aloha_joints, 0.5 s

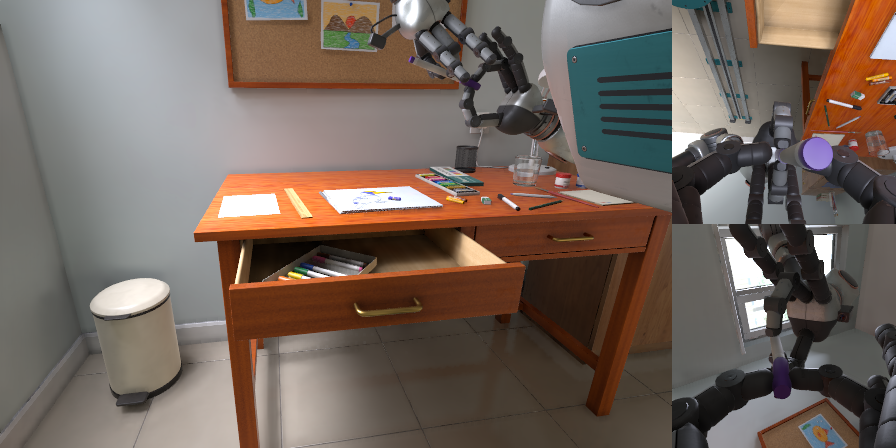R joints 29 29 -35 118 137 -30 -72, 498 27 1047, 8 90 44, 0 -44 90, 8, tips 0 -15 128, 23 78 145, 0 10 130, -23 78 145. L joints 117 42 -112 103 -50 56 49, 497 68 1054, 0 -55 -84, 100 0 0, 18, tips 0 19 129, 23 -101 131, 0 -16 131, -23 -101 131. Torso joints 616. Base. Camera -137 375 1013, 93 -16 -32, -17 -99 0
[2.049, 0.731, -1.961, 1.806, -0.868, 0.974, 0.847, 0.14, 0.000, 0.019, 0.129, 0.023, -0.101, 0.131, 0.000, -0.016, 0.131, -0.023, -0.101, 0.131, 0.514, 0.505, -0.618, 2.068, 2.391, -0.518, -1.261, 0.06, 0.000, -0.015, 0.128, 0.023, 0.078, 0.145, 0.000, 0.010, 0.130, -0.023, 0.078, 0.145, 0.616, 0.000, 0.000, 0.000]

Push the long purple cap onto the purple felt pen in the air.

[1.524, 0.965, -1.656, 1.930, -0.562, 0.638, 0.344, 0.14, 0.000, 0.019, 0.129, 0.023, -0.103, 0.129, 0.000, -0.016, 0.130, -0.023, -0.103, 0.129, 0.511, 0.504, -0.615, 2.067, 2.392, -0.521, -1.264, 0.00, 0.000, -0.004, 0.122, 0.023, 0.078, 0.145, 0.000, -0.009, 0.116, -0.023, 0.078, 0.145, 0.616, 0.000, 0.000, 0.000]
